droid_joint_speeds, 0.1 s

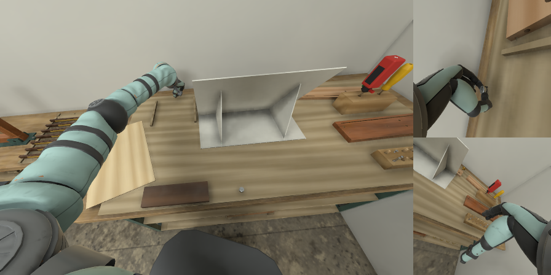R joints 67 145 -54 121 143 -59 18, 351 -458 285, -1 0 -100, 100 0 -1, 81, tips 13 -10 103, 18 89 104, 3 90 105. L joints 78 43 -57 38 75 -56 13, 748 353 29, 7 30 -95, -98 21 0, 2, tips 14 -28 90, 15 -48 91, 5 -37 55. Torso joints 205. Base. Head 15 42. Camera 162 21 480, 59 19 -78, 26 -97 -5

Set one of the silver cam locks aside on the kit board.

[0.00, 0.00, 0.01, 0.01, 0.00, 0.00, 0.01, 0.00, 0.000, 0.000, 0.000, 0.000, 0.000, 0.000, 0.000, 0.000, 0.000, -0.12, 0.60, 0.03, 1.15, -0.02, -0.54, 0.78, 1.00, 0.000, 0.000, 0.000, 0.000, 0.000, 0.000, 0.000, -0.010, -0.015, 0.000, 0.000, 0.000, 0.00, 0.00, 0.00]
